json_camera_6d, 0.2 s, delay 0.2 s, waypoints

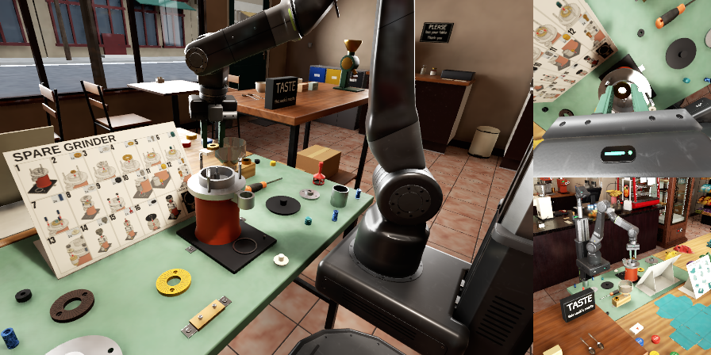R -142 -92 765, -10 83 54, 94 -9 32, 31. Base. Camera 515, 5 -90 -43
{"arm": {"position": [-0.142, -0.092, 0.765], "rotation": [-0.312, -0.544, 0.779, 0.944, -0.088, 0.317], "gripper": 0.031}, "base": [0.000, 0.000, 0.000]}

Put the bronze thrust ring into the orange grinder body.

{"arm": {"position": [-0.127, -0.049, 0.737], "rotation": [-0.334, -0.537, 0.775, 0.938, -0.107, 0.330], "gripper": 0.000}, "base": [0.000, 0.000, 0.000]}
